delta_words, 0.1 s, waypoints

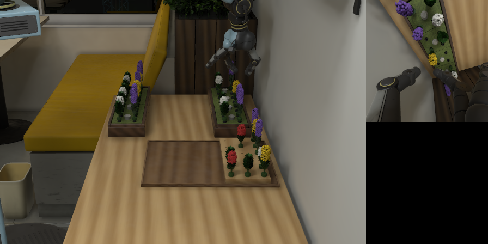R 223 568 1838, 12 96 27, -89 -2 46, 30, tips 0 -28 176, 30 124 158, 0 25 178, -30 125 157. Base. Camera 780, 0 39 92, 100 0 0

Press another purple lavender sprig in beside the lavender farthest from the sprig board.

R right 4 near 58 tipnear 1 cw 2 close 1t500500500i500500500m500500500r500499500 B500500500
